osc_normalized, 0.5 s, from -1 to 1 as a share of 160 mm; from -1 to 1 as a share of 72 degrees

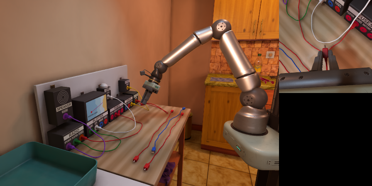R 577 -131 134, 45 23 -87, 44 -90 -1, 14. Base. Camera 569 856 454, 3 -96 -26, -100 -3 -1

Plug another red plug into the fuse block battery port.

[0.346, -0.530, -0.157, -0.002, -0.001, -0.430, 1.00, 0.000, 0.000, 0.000]
